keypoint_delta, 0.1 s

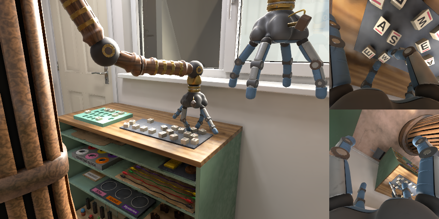R 274 99 577, 0 100 0, -69 0 73, 195, tips 0 -110 179, 109 0 179, 0 109 179, -109 0 179. L 137 382 1061, 0 100 0, -80 0 -60, 36, tips 0 28 179, 143 0 160, 0 -28 179, -146 0 158. Base. Camera 419, 0 26 96, 100 1 0

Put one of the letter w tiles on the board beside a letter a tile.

R500500500 L500505500504501503495501496t500495499i503500497m500503500r500500500 B500500500
